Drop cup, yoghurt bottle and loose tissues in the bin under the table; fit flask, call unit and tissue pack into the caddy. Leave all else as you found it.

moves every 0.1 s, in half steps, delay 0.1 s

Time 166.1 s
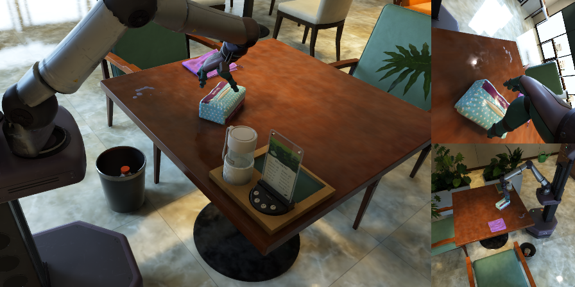C538 R511637503526593526411513543096t515488623i521606624m504606626r487607622l472603603e461553429

hold
hold
hold
hold
hold
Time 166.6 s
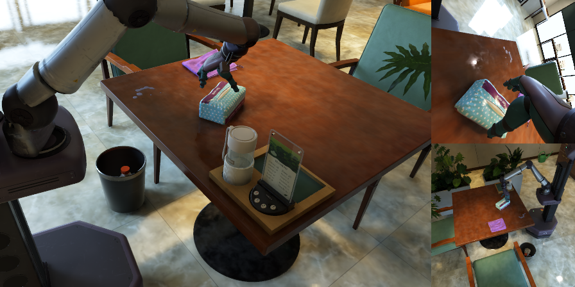C538 R512637503526593526411513543096t515488623i521606624m504606626r487607622l472603603e461554429

Rt500498499i500502499m500501499
Rt500491497i500510496m500506497r500503499l500502499
Rt499484492i500521488m500515492r500509495l499506496
Rt501480487i500520487m500517489r500518488l498512491
Rt500486488i500515487m500516487r500519486l498515488
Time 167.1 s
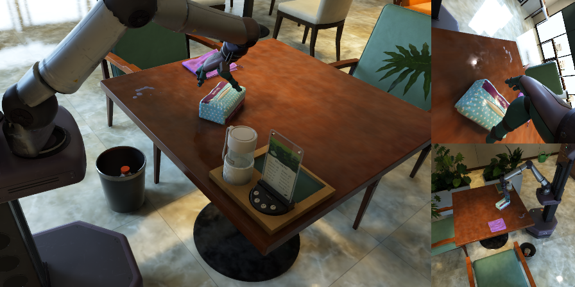C538 R512637503526593526411513543096t515475617i521619618m504617620r487613618l472607601e461554429

Rt499492492i500504494m500510491l498515485
Rt499497496i500504495m500506495r500507494
Rt498499498
Rt501502501i500498502m500498502r500497502l501499501
R503514503t501509508i500488510m500488510r500488510l501495506
